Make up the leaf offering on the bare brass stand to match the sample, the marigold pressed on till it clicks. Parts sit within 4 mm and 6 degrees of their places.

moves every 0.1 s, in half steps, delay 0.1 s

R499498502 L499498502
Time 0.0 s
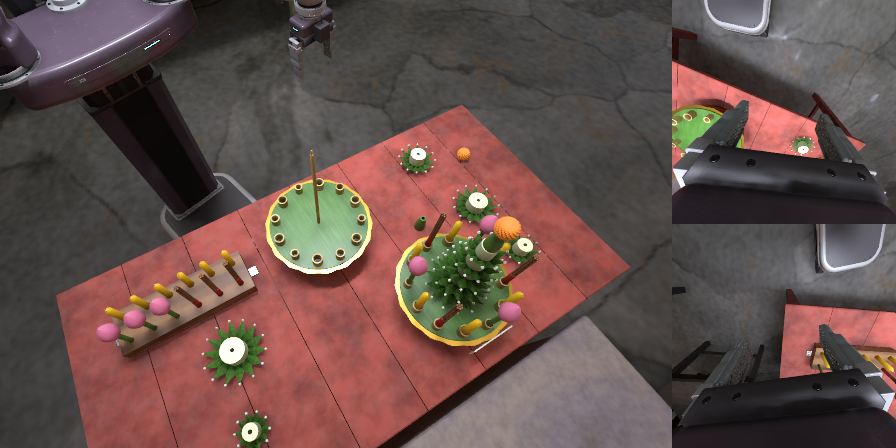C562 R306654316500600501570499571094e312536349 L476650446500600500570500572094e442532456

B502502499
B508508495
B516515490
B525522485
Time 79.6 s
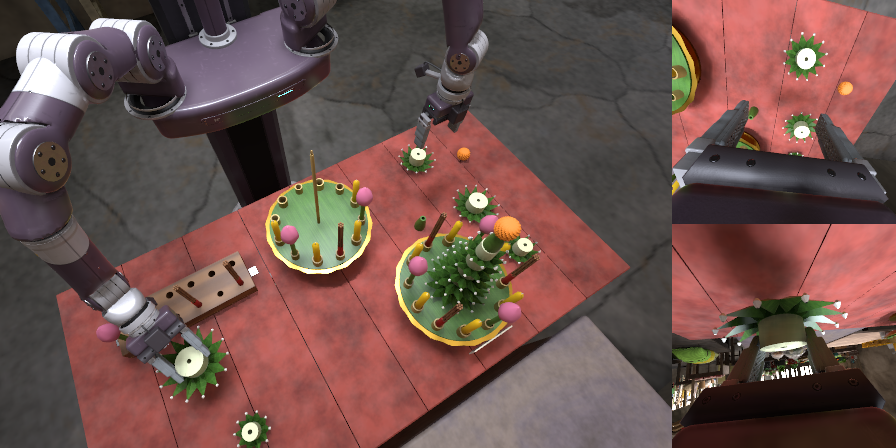C562 R417692269554569452566500575056e386586323 L552666400500600500586500551094e522548418

R527396527500474500500
R537402543500480500500
R542408555500486500500
R544416562501490498500
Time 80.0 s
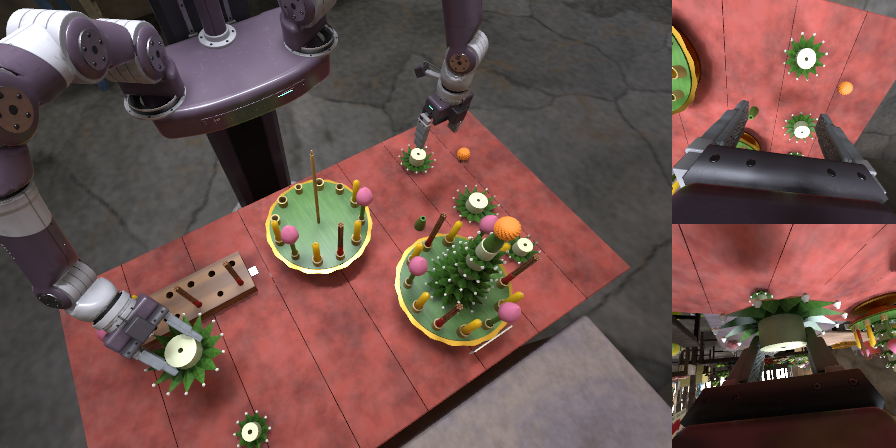C562 R422668273564569465548500588056e388568328 L552666400500600500586500551094e522548418

R546422567
R547426571
R548430576
R548434576500500500500
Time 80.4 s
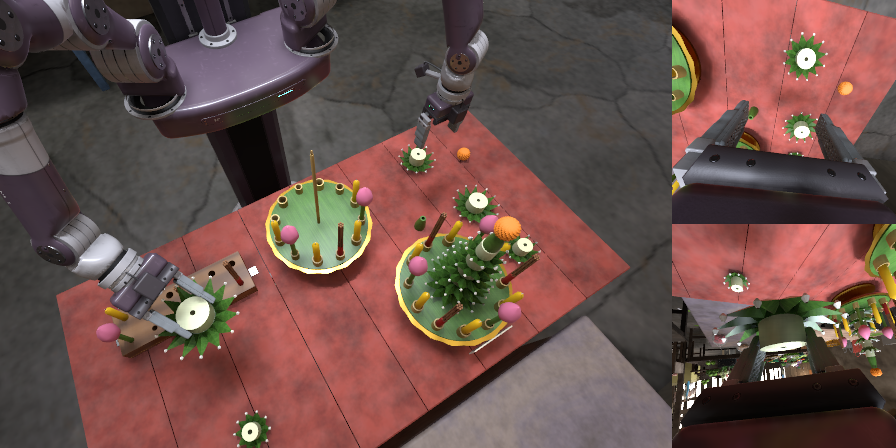C562 R432651287565568467545500589056e393551340 L552666400500600500586500551094e522548418

R550436576
R549438578503500499500
R549438578503502499500
R551440579
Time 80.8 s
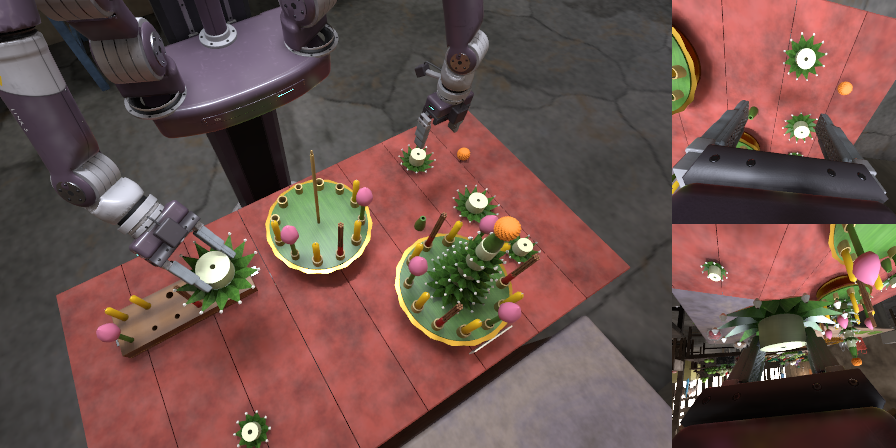C562 R442637303564569466546500589056e399538357 L552666400500600500586500551094e522548418

R552442581501500498500
R552446583
R554450584
R556452582
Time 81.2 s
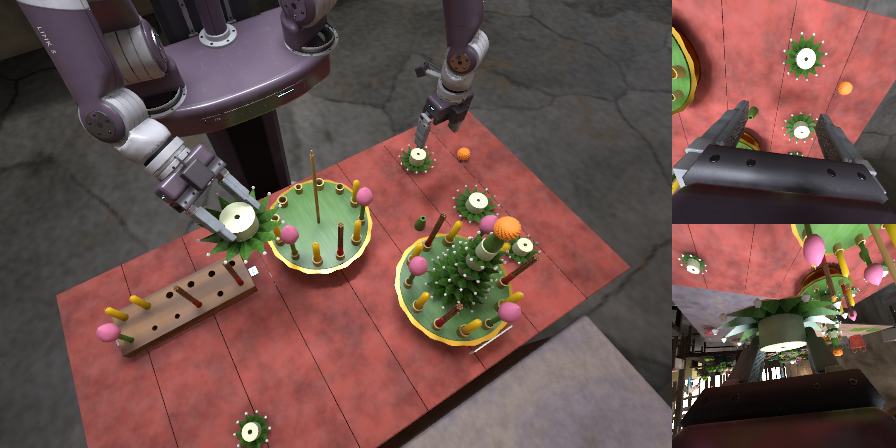C562 R454625320564568465548500588056e401529378 L552666400500600500586500551094e522548418

R557456585
R559462587501496498500
R561468586501494498500
R562472582501492498500
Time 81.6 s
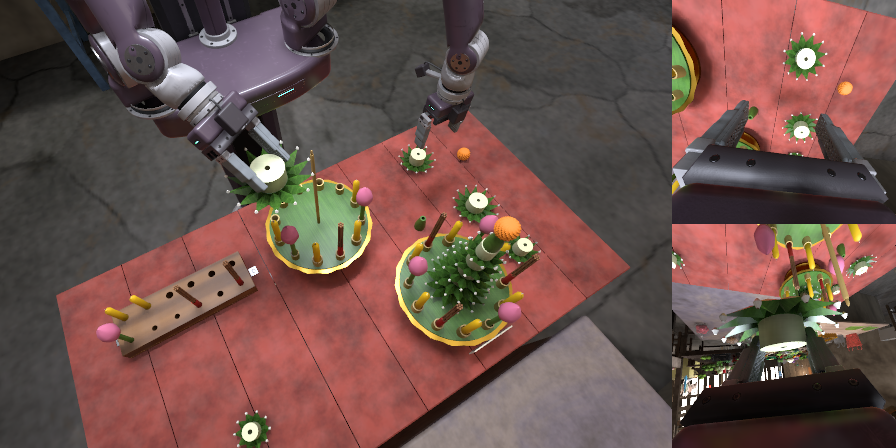C562 R464617336564568464548501588056e397526394 L552666400500600500586500551094e522548418

R561476573
R549486557e497508503
R534494538500496500500e510502495
R521498521500496500500
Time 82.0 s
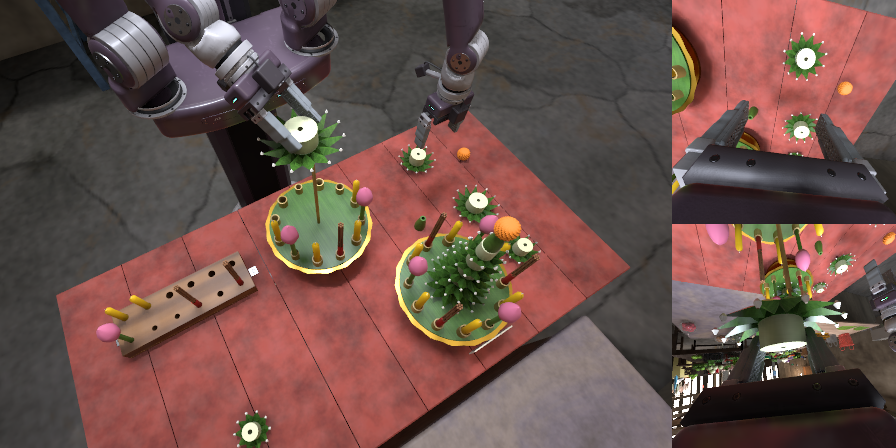C562 R479611353565568467545500589056e394528398 L552666400500600500586500551094e522548418

R509500511
hold
hold
hold
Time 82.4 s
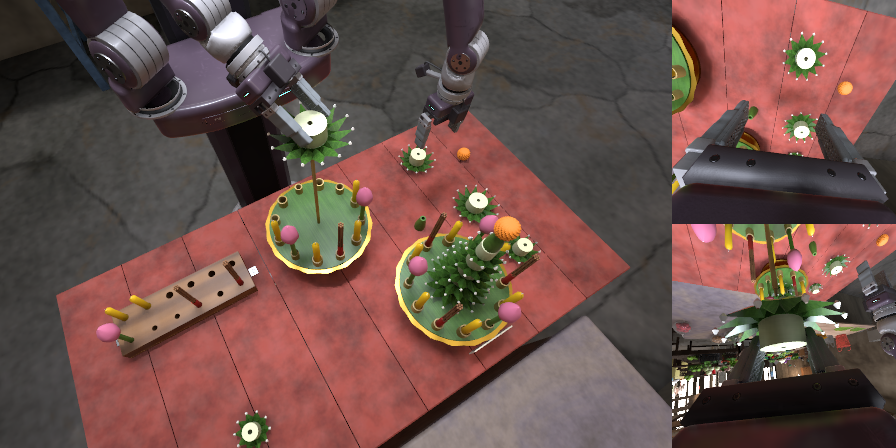C562 R482611355566568468544500590056e395528397 L552666400500600500586500551094e522548418

hold
hold
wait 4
R495518503
R493536502e527500487
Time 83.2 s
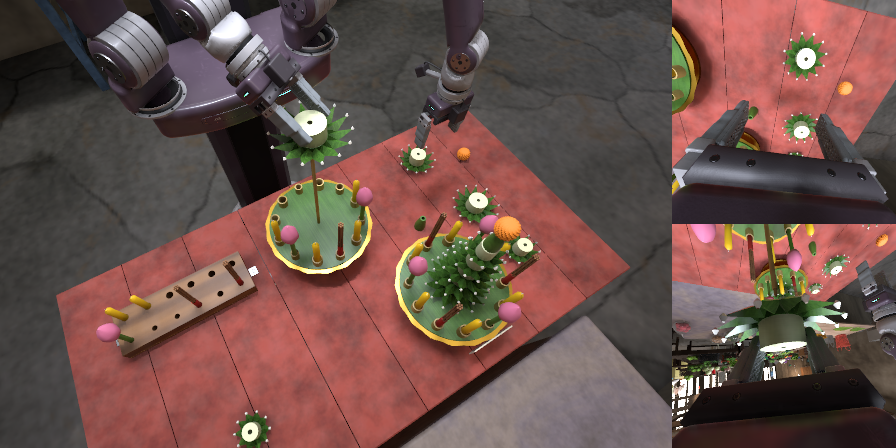C562 R482611355566568468544500590056e395528397 L552666400500600500586500551094e522548418

R494536500e532496485 Le497504501
R496528501
R496520501
R496514501
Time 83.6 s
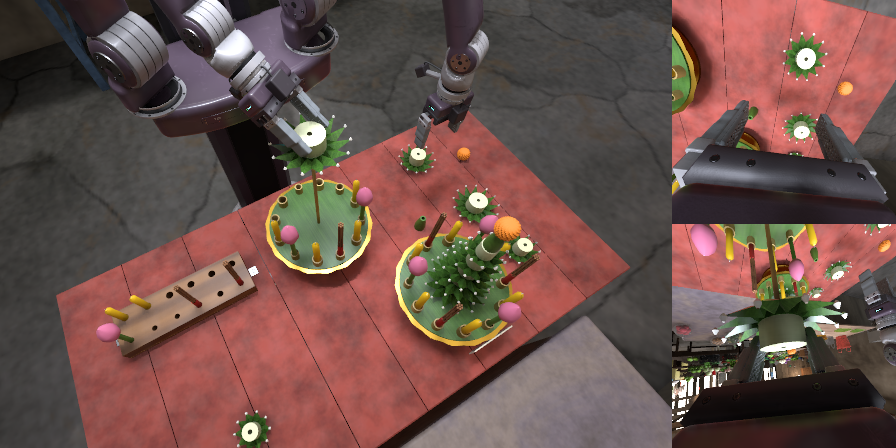C562 R481619355566568468544500590056e401528394 L552666400500600500586500551094e522548418

R497512503
R497508501
R497504501
hold
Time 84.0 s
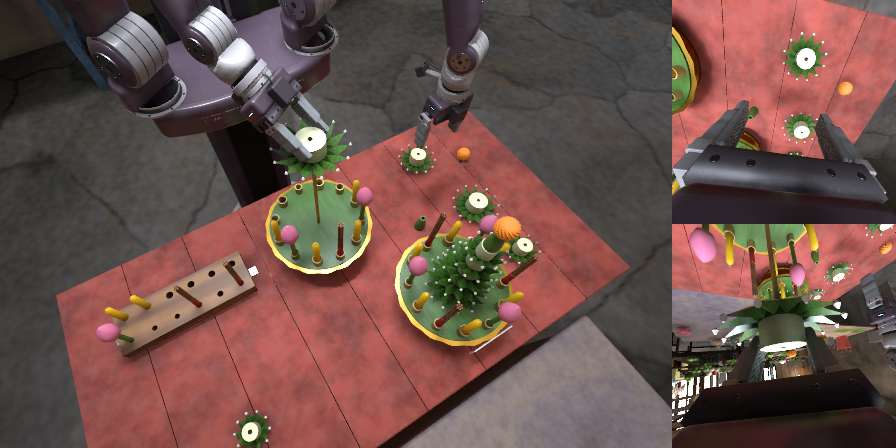C562 R481622355566568468544500590056e404528393 L552666400500600500586500551094e522548418

hold
hold
R497522501
R497550501
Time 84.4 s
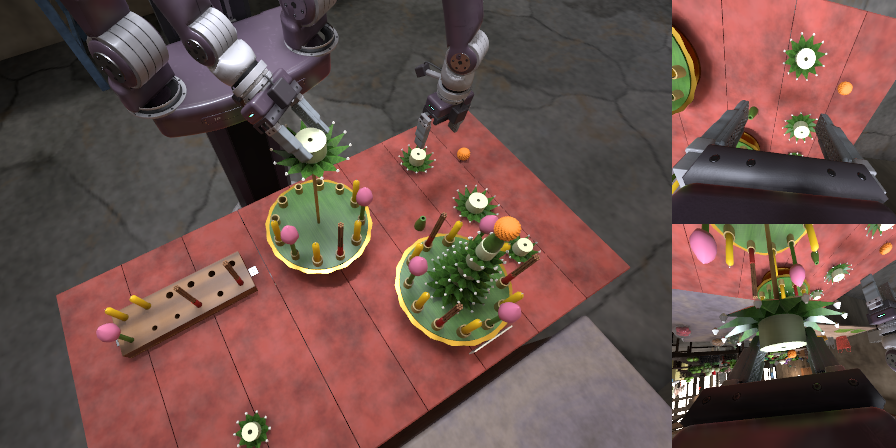C562 R481623355566568468544500590056e404528393 L552666400500600500586500551094e522548418

R497570501
R497582501
R496590501
R496590501
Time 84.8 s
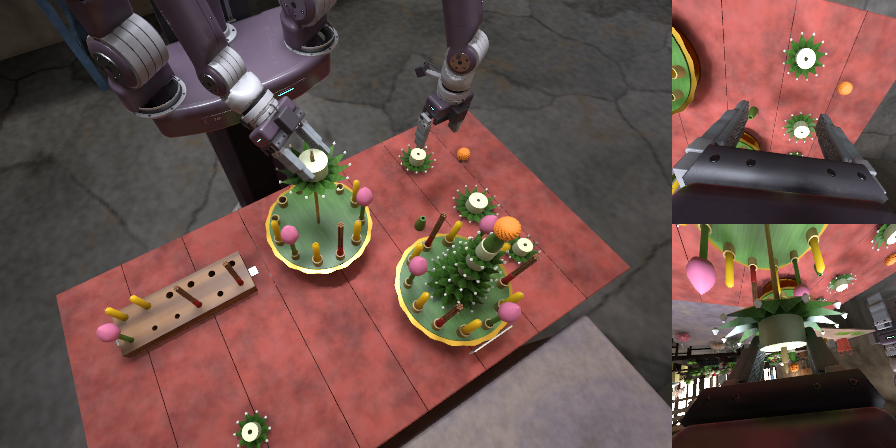C562 R481639355566568468544500590056e417534386 L552666400500600500586500551094e521548418

R495588503
R495588503
R495588503
R495590503
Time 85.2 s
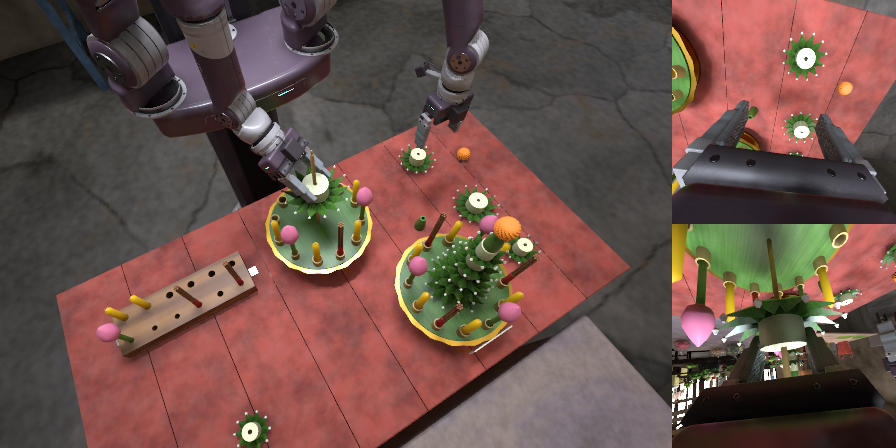C562 R481659355566568468544500590056e434549378 L552666400500600500586500551094e521548418

R496588501
R495588503
R495584503
R495576503
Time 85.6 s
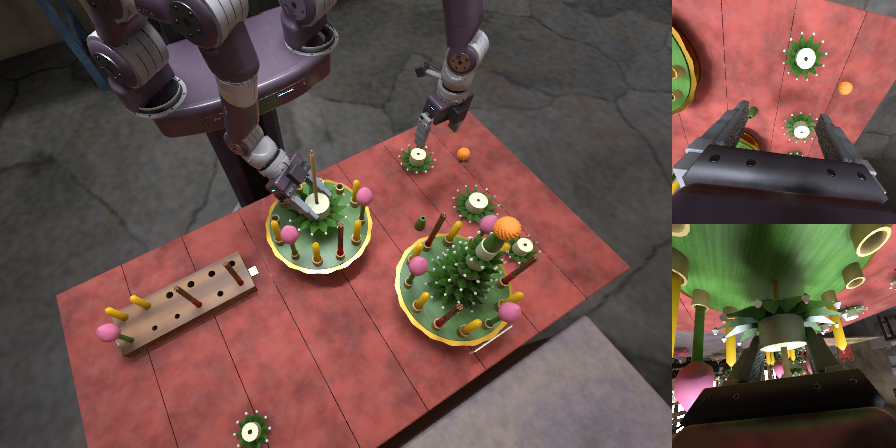C562 R481679355566568468544500590056e446568372 L552666400500600500586500551094e521548418

R496556501
R496534501
R495516503
hold
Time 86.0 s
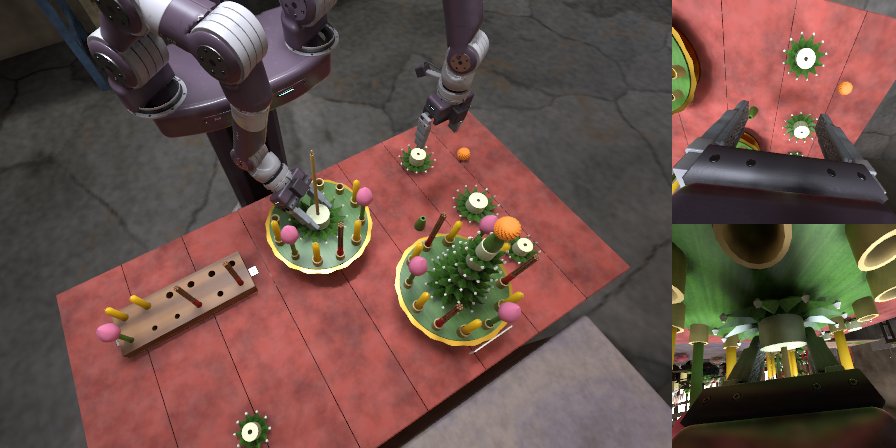C562 R481689355566568468544500590056e450582370 L552666400500600500586500551094e521548418

hold
hold
R496502501502500501519
hold
R497500501500500500500
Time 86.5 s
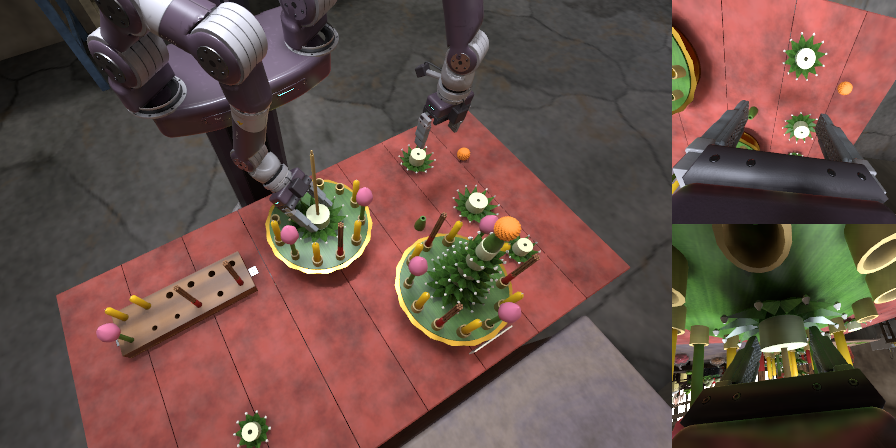C562 R481690355566568468544500590075e450582370 L552666400500600500586500551094e521548418

hold
R491488503 L503492497498498499500
R478468510 L511484491495492496500
R477466512 L514482490495492496500
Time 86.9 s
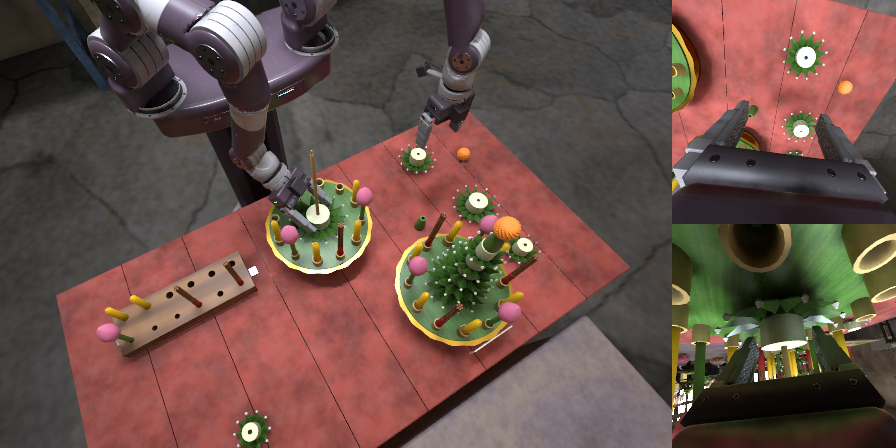C562 R480688356566568468544500590075e450581370 L553665399500600499585500553094e521548418

R487482507
hold
hold
L498498499
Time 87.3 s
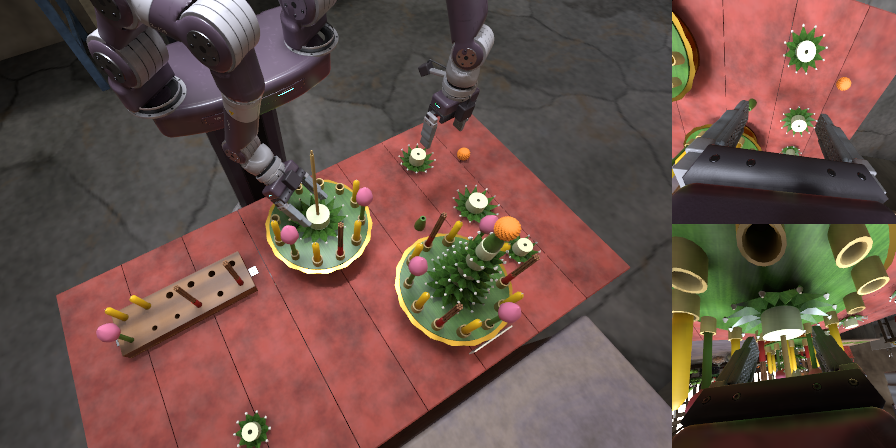C562 R478685357566568468544500590075e448577371 L555664398501600498584500555094e521547419

Le479512512
hold
hold
hold
hold
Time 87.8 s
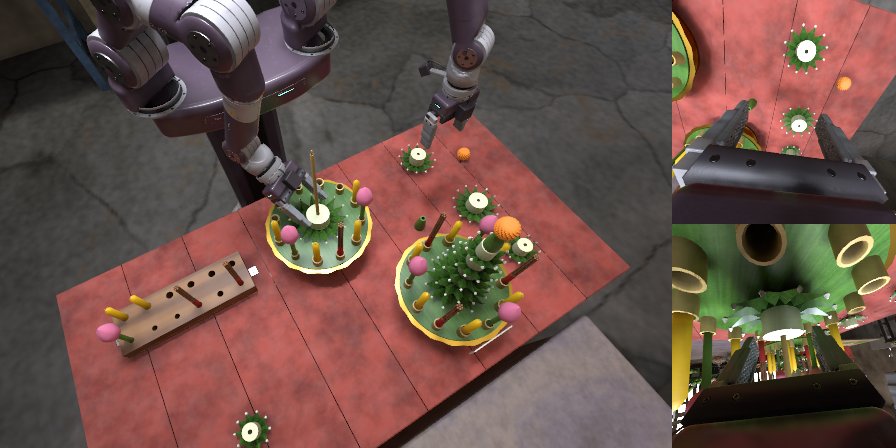C562 R478685357566568468544500590075e448577371 L555664398501600498584500555094e521547419

hold
R492480504503500505500 L508502494497494497476
R482442511507498517500 L527508481488484490500
R476414516513498527500 L542518471481478486500
R476406518515498534500 L549526469480478483500
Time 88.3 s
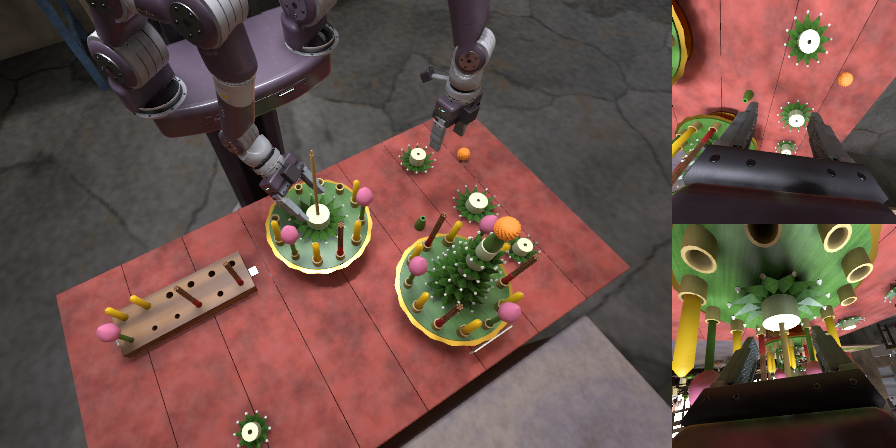C562 R475677358560575471543500590075e446568373 L559666395506600492579500561070e522548418

R473406513517500534500e424372535 L551532470479478481500
R466404502518504535500 L549536469479478479500
R463416493516508530500 L543532476481480480500
R468442490509510519500 L528520484488486484500
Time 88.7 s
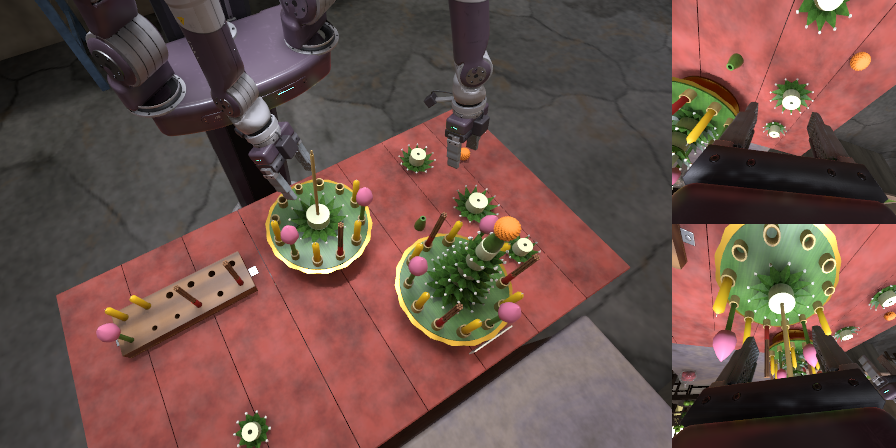C562 R470656360540590481544500590075e429541380 L570674388521596480568500573070e527556417

R473464487505510510500 L518510491491492489500
R478470485504510508500e484476499 L516508490492494491500e404606552
R478472485504508508500e492470493 L516510490494494492500e410602547
R478476489505508506500 L513512504499490489500
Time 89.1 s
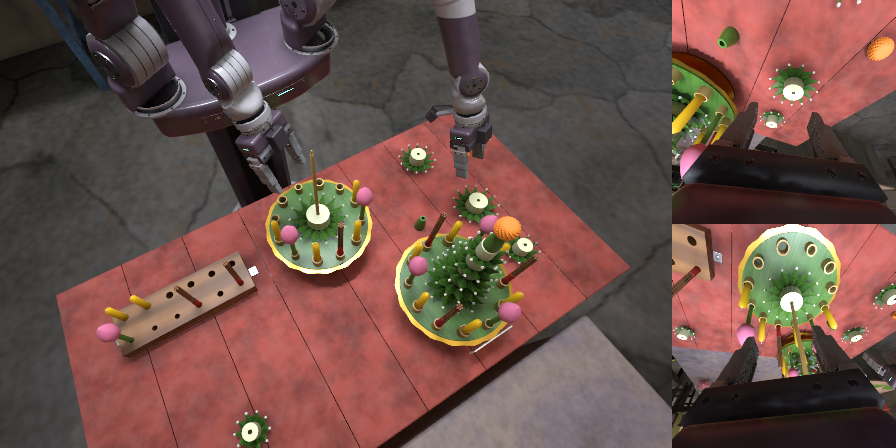C562 R465648357531593482551500586075e420532383 L575677384528592474564502577070e522567420

R470470482505512506500 L517516499493488487500
R449456461504524508500 L530532484486488483500
R432446441502534507500 L544544480484484476500
R421452431501538504500 L547554483486482472500
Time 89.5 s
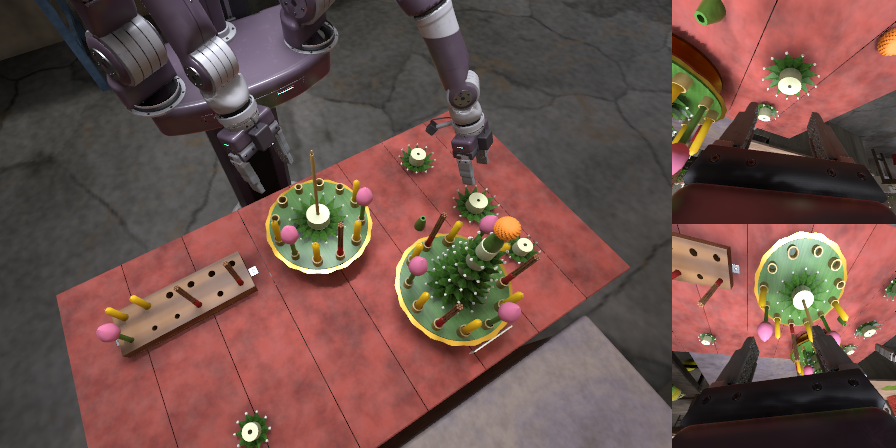C562 R457640352525595482562499579075e413528384 L581683383540587472557501582070e515580423

R419464431498538499500e449494516 L542558486484482470500e503582490
R417476430493538496500e457502516 L538558487484484472500e518572483
R414486432489538495500e478502510 L532554485485488474500e528560477
R414494432485536495500e490498499 L521544492489492480500e524548478
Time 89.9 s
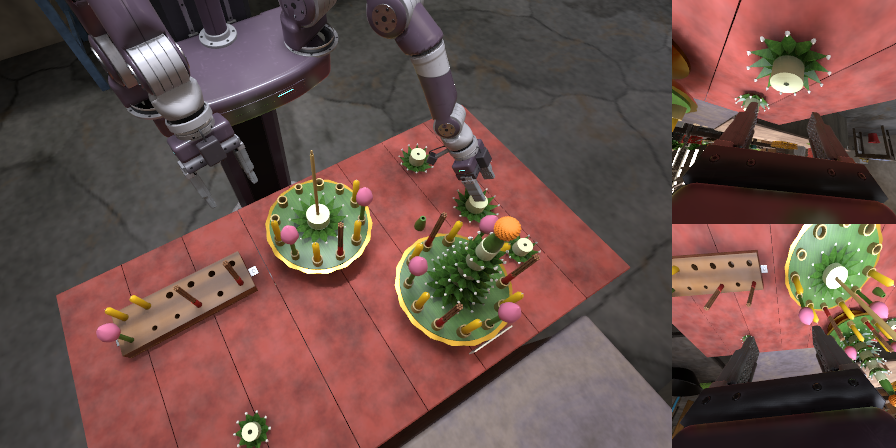C562 R440633337521594474581499559075e402526388 L590696380559574469546500589070e518597420

R413502431481534494500 L512532495493494487500
R411508435480534492500 L504514499
R407512435477532493500
R405514435476530495500
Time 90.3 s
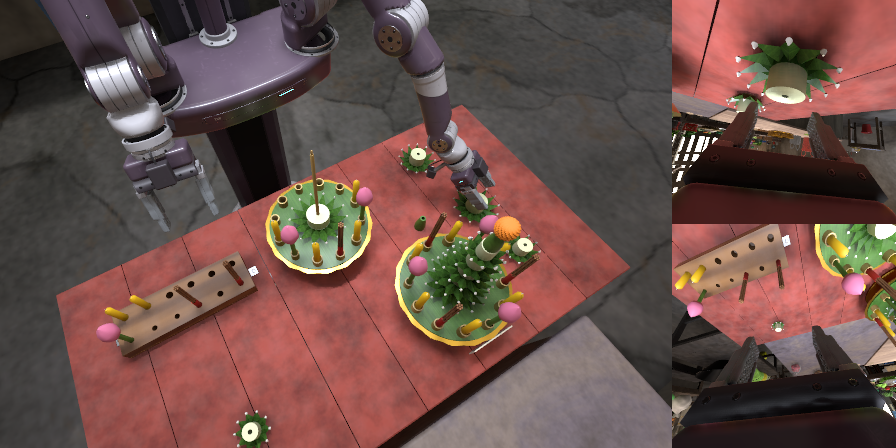C562 R424635323518588457593499536075e399526385 L593702379566569469543500590070e522605417

R403518434475530494500
R406522437474532496500
R412526441473532498500
R415532444473530500500
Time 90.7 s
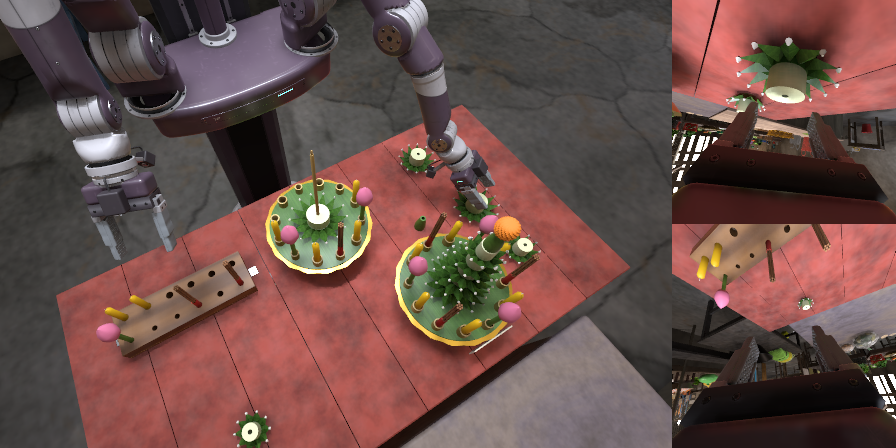C562 R406639309510579439599499515075e397530374 L593702379566568469543500590070e522605417

R425538452477526501500
R449536469483518501500
R469530484489512501500
R485516495
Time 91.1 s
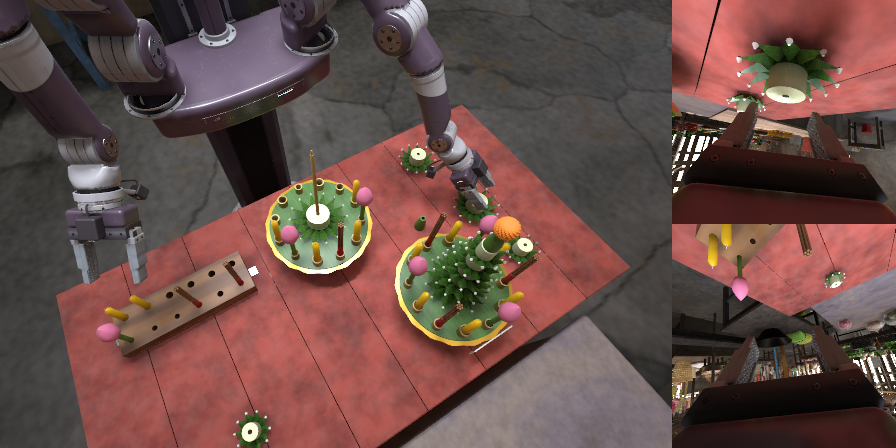C562 R393647300500569428600499500075e393539358 L592702379566568469543500590070e522605417

hold
hold
hold
hold
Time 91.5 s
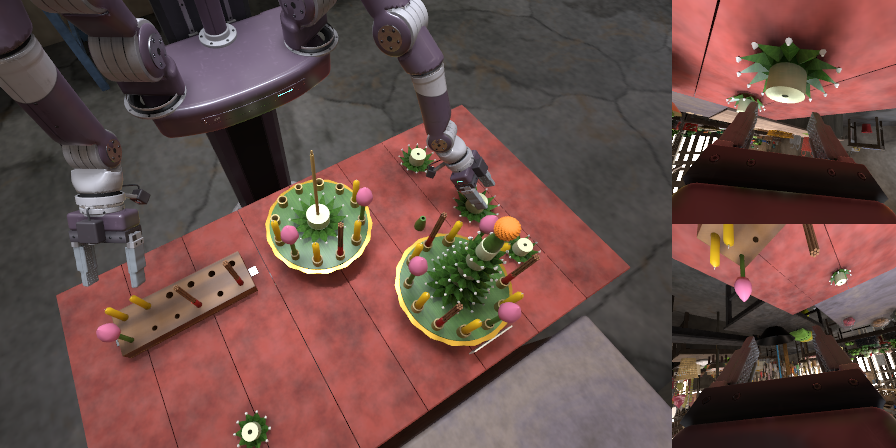C562 R391649299499568427600500498075e392541354 L593702379566568469543500590070e522605417

hold
hold
L499496502
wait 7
L498502499
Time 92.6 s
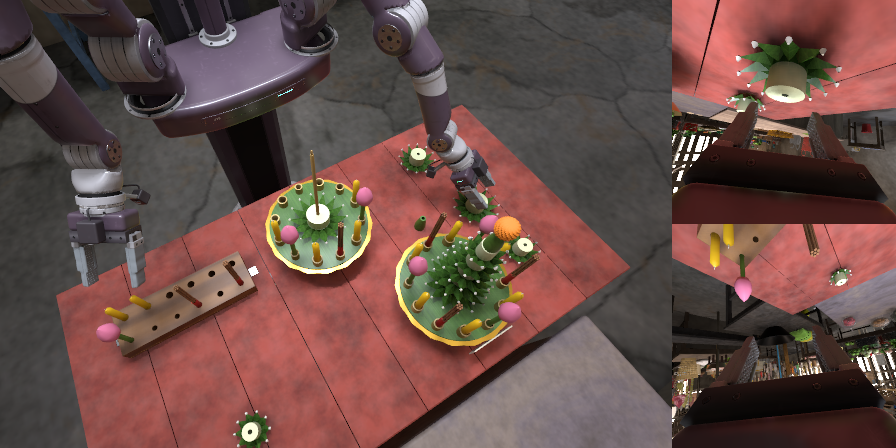C562 R391649299498568427600500498075e392541354 L593702379566568469543500590070e522605417

L495518496
L494534494
L495540496
L498534499
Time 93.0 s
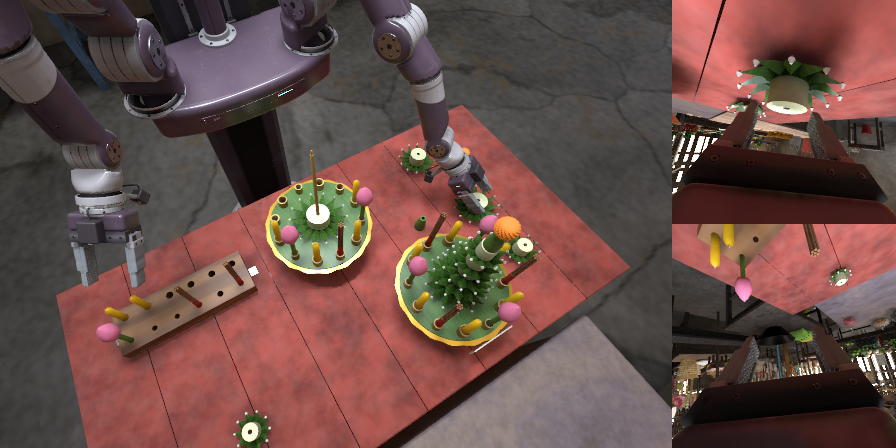C562 R391649299499568427600500498075e392541354 L592706378566569469542500591070e522608416

L497520501
hold
hold
L497498501500500500460
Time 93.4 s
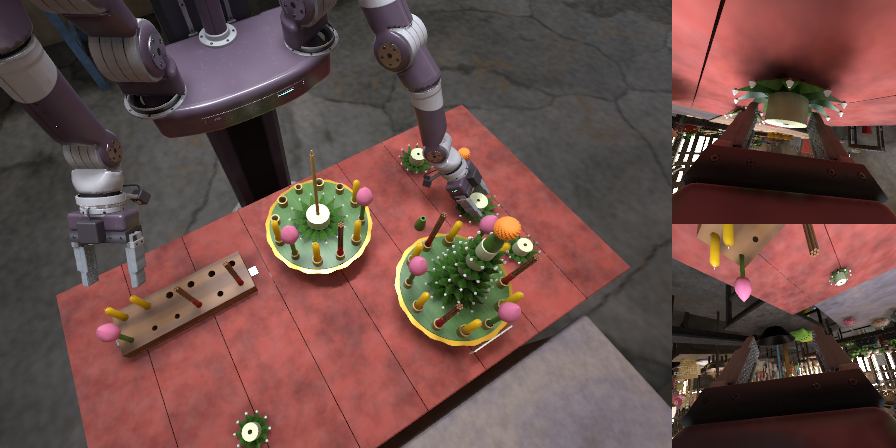C562 R392649299498568427600500498075e392541354 L592711378566568469543500590070e523613416

L499498502500500500460
L499498502500500500460
L499498502500500500490
L497494501500500500490
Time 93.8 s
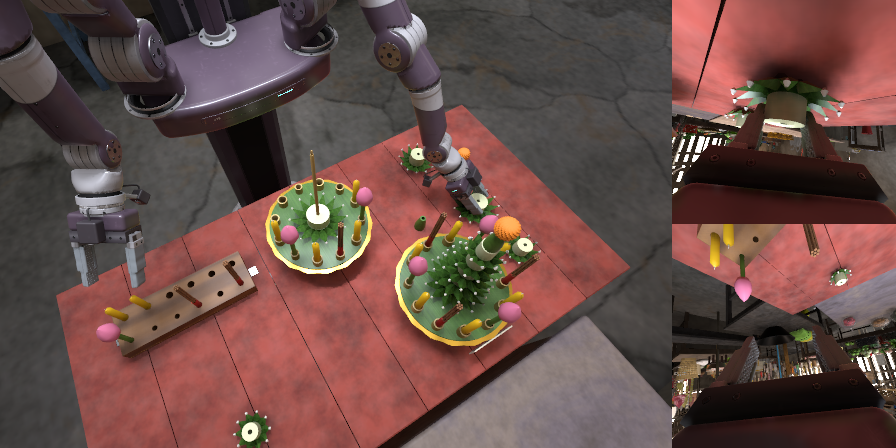C562 R391649299498568427600500498075e392541354 L592711378566568469543500590050e523613416

L491476501501500498490
L480452498
L459432496
Re499500502 L439420494e474408490
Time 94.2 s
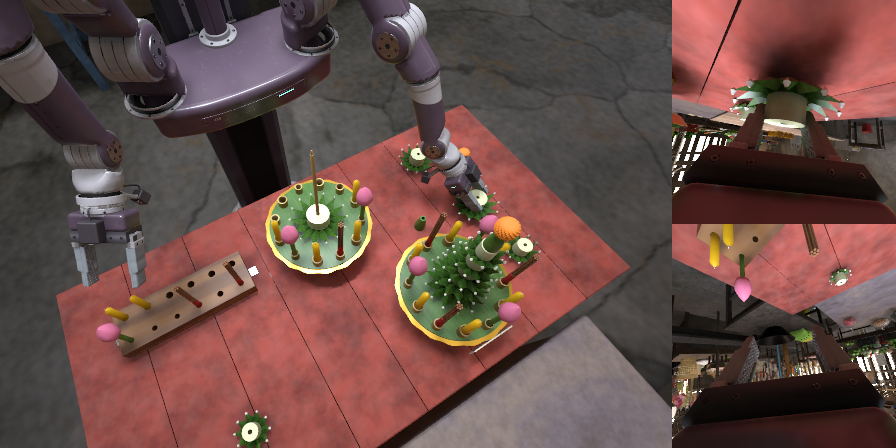C562 R392649299498568427600500498075e392541354 L589705377566568469543500590050e521608416

L429416493
L427418492
L426420489
L424420487499504502500
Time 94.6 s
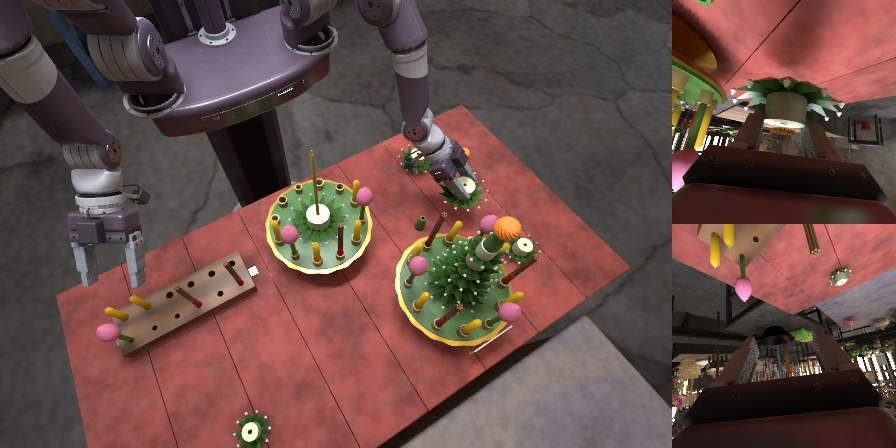C562 R391649299498568427600500498075e392541355 L573687376566568469543500590050e512588414

L425418485499510502500
L425418485500514500500
L426416481500518500500
L429418480500520500500
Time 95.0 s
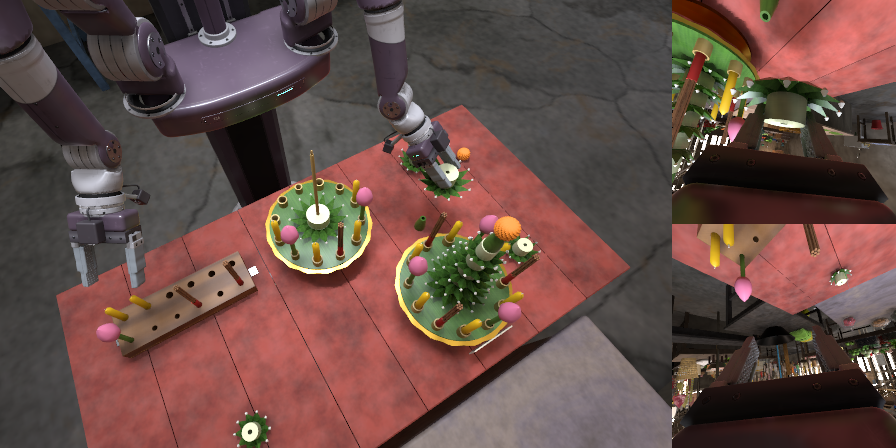C562 R391649299498568427600500498075e392541355 L557669372564568464550500587050e500570418

L427416479500524500500
L426418477500528500500
L426418475500532500500
L426416475499534502500
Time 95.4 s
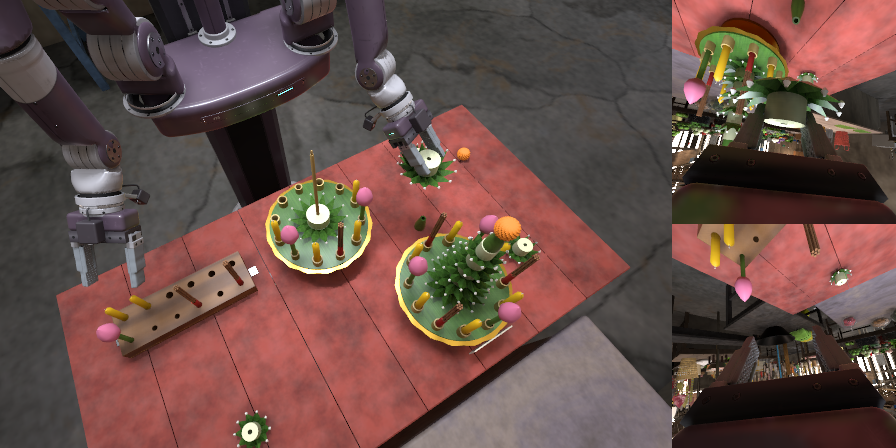C562 R391649299498568427600500498075e393541355 L543653368557568454563499578050e490554424

L426418475499534502500
L424418474500536500500
L420420475500538500500
L417422476499538502500
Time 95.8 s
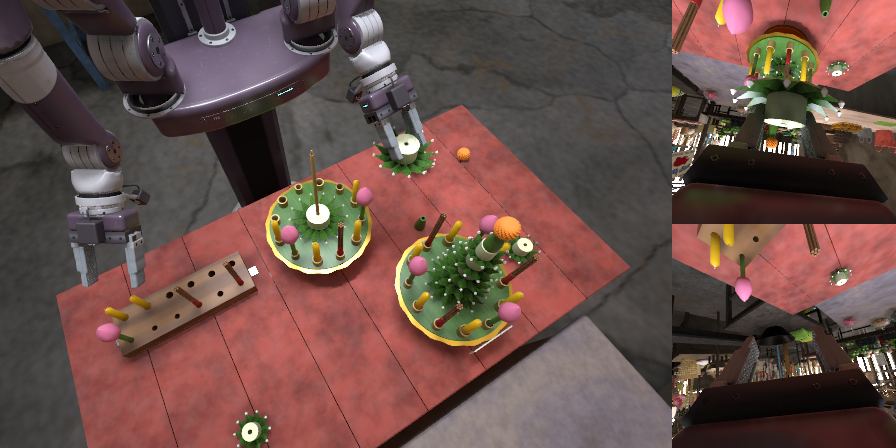C562 R391649299498568427600500498075e393541355 L524633362542568440582499557050e483538431

L413426477499538502500
L408430480500538500500
L398440483498538499500
L392452485497538501500
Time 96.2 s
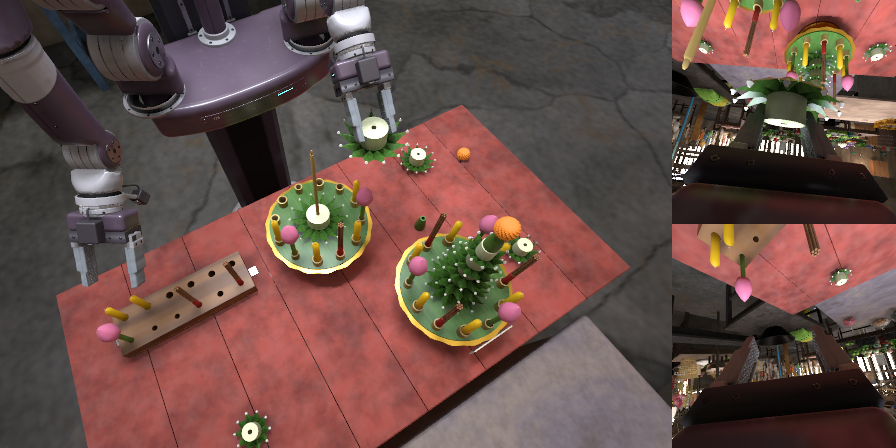C562 R391649299498568427600500498075e393541355 L508620358526569432593499536050e476529442

L388468488499534502500
L392482490499530502500
L414492488499524502500
L438498489500518500500
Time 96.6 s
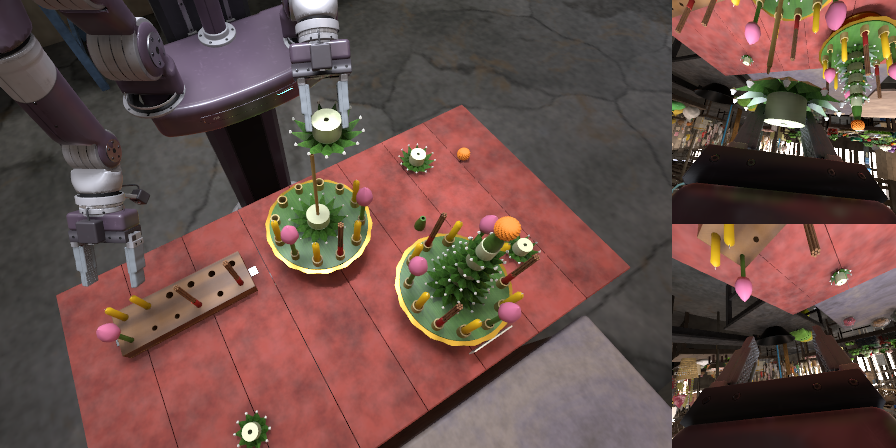C562 R391649299498568427600500498075e393541355 L484612355508568427599500510050e474526449

L464500493
hold
hold
hold
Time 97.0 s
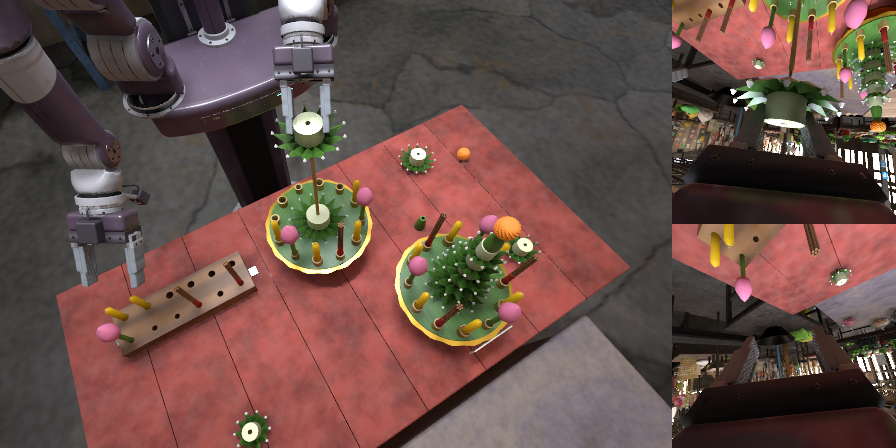C562 R391649299499568427600500498075e392541355 L478612354503568427600500504050e475526448

hold
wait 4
L501498503
hold
hold
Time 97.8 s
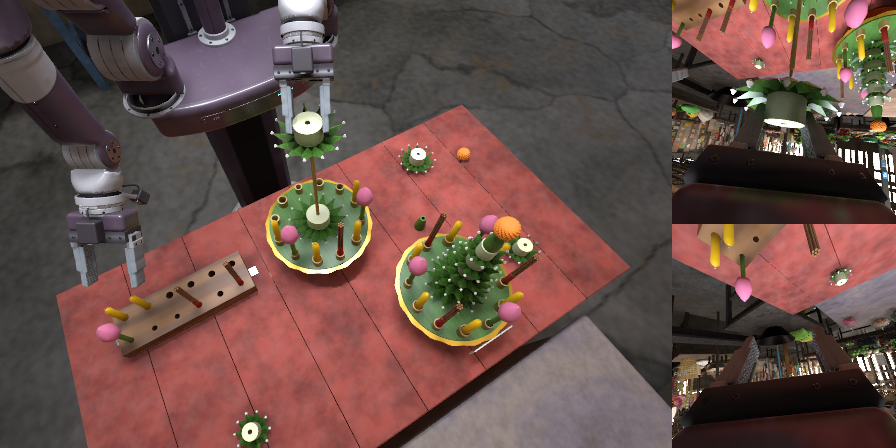C562 R391649299499568427600500498075e392541355 L478612354503568427600499504050e475526448

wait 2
L503514499
L503530497e501500463
L503532499e502500461
L502528501e501502471
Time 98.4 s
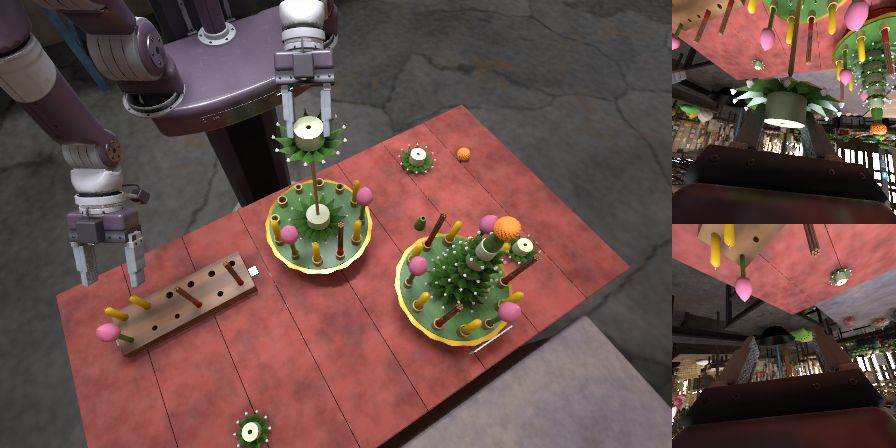C562 R391649300499568427600500498075e392541354 L479615353503568427600499504050e475526444

L499520502e500504479
L499514504e501504484
L501512504e500504487
L501510503e501504490
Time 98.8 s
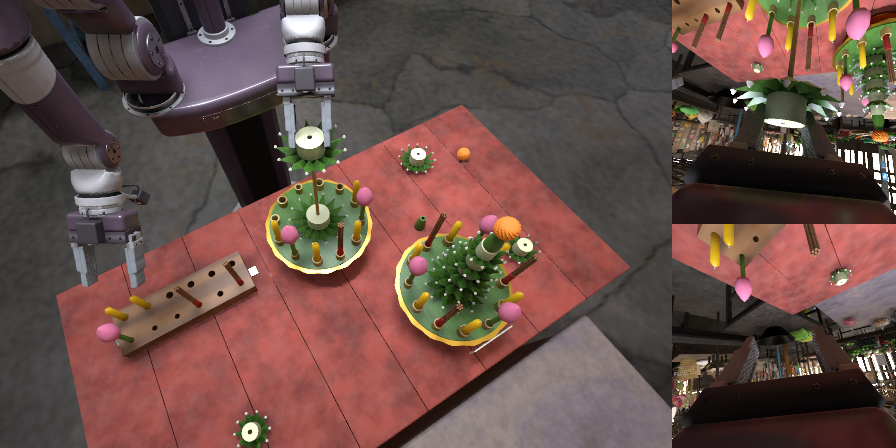C562 R391649299499568427600500498075e392541354 L479621353504568427600499504050e475527439

Le500502494
hold
hold
hold
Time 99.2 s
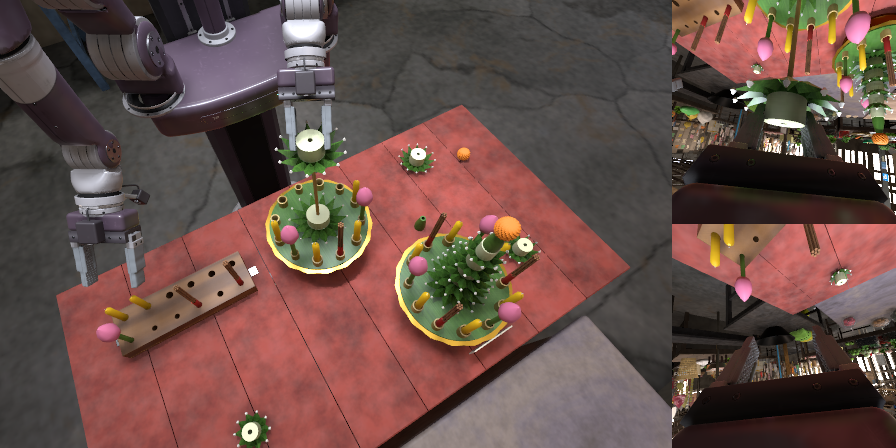C562 R391649299499568427600500498075e392541354 L479622353503568427600499504050e475527437

L501522503
L501550503
L500570500
L500580500
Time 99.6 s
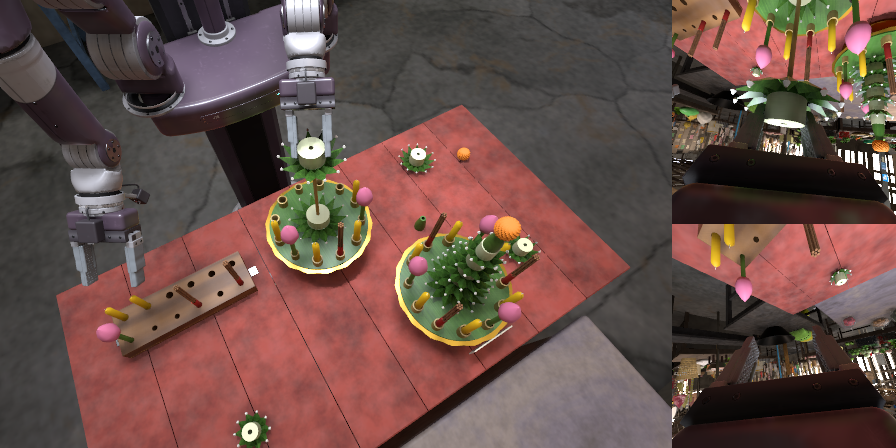C562 R391649300499568427600500498075e392541354 L479630353504568427600499504050e476529432

L500586500
L500586500
L500586500e504568407
L501586498e506574408
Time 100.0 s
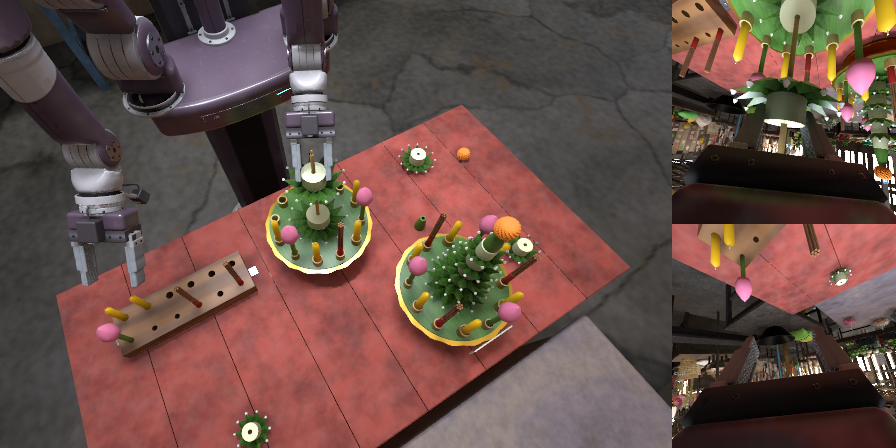C562 R391649300499568427600500498075e392541354 L479649353504568427600499504050e476539411

Re500500500 L501586498e504580420
L501586498
L501582498
L501570498
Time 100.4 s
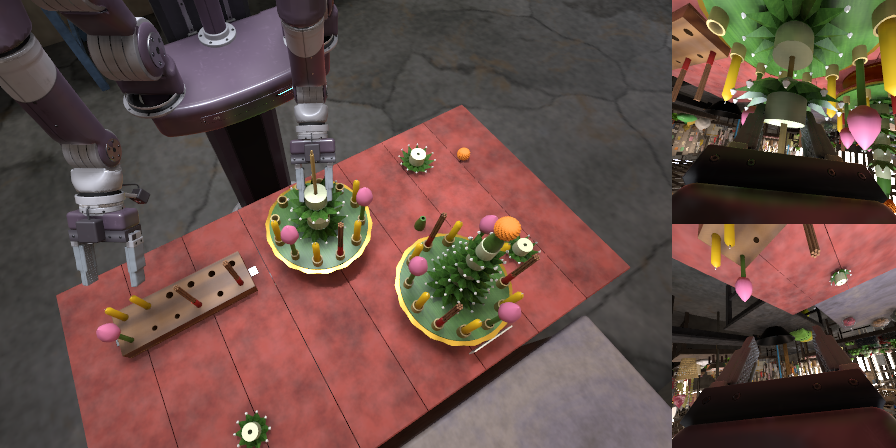C562 R391649300499568427600500498075e392541354 L479668353504568427600499504050e477557393

L501552498
L501534498
L501516498
hold
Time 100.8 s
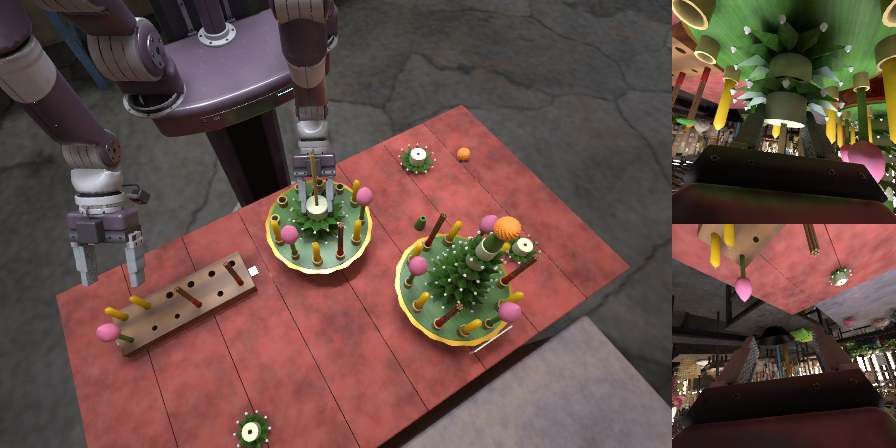C562 R391649300499568427600500498075e392541354 L479679353503568427600499504050e477570386

hold
L501500498500500500520
hold
L501500498
hold
